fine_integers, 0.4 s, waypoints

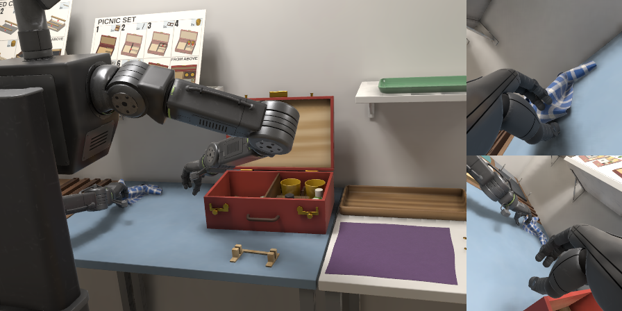R 394 -170 946, 21 31 -93, 53 76 37, 22, tips 13 22 104, 20 56 105, 5 57 105, -8 34 55, -18 33 50. L 564 171 823, 60 11 -79, -78 -14 -61, 26, tips 12 -21 104, 20 -60 106, 5 -59 105, -8 -34 55, -18 -32 50. Base. Camera -894 -763 1468, 90 32 -29, 31 -95 -8
39410,-16954,94642,8900,28404,5486,2174,1261,2227,10449,2004,5639,10530,542,5683,10485,-825,3376,5548,-1779,3302,4981,56380,17129,82268,-19840,16561,-5630,2615,1223,-2076,10417,1977,-5954,10569,522,-5949,10549,-829,-3382,5523,-1808,-3243,4986,0,0,0

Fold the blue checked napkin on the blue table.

39422,-16946,94635,8899,28406,5478,2206,1256,2257,10466,2039,5633,10486,525,5711,10483,-836,3395,5477,-1728,3312,4914,57240,16746,81858,-21262,18740,-3544,3349,1321,-1423,10505,1976,-6173,10567,520,-6169,10548,-831,-3389,5507,-1786,-3300,4958,-1,1,2
